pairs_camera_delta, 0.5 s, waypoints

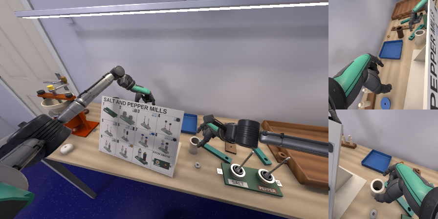R 159 128 500, -39 67 63, 22 -59 77, 43, tips 15 7 125, 15 87 126, 6 43 74, -10 40 66, -21 39 59. L -99 -14 610, 9 88 46, -92 25 -30, 41, tips 15 -8 124, 15 -85 126, 6 -43 74, -10 -40 66, -22 -39 59. Base. Camera 508, -2 -80 -60

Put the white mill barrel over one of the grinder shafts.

R: position x=-10 y=+21 z=+16 rotation rx=+0.0 ry=+0.4 rz=+0.2 grip=-1 thumb thumb_x=+0 thumb_y=+1 thumb_z=+0 index index_x=+0 index_y=+0 index_z=+0 middle middle_x=+0 middle_y=+0 middle_z=+0 ring ring_x=+0 ring_y=+0 ring_z=+0 little little_x=+0 little_y=+0 little_z=+0 | L: position x=+0 y=+0 z=+0 grip=+1 thumb thumb_x=+0 thumb_y=+0 thumb_z=+0 index index_x=+0 index_y=+0 index_z=+0 middle middle_x=+0 middle_y=+0 middle_z=+0 ring ring_x=+0 ring_y=+0 ring_z=+0 little little_x=+0 little_y=+0 little_z=+0 | base forward=+0 left=+0 turn_left=+0.0
